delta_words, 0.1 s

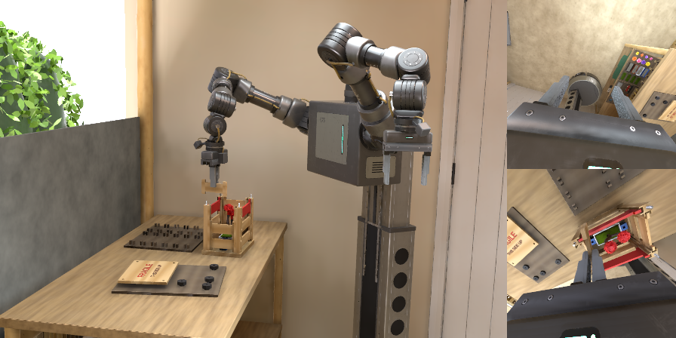R -133 367 2046, 0 100 1, 45 -1 89, 5. L 380 236 1418, 1 100 0, -100 1 7, 80. Base. Camera 618, 0 15 99, 100 -2 0

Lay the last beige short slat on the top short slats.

R right 23 down 3 near 30 ccw 9 close 5 L right 0 tipaway 0
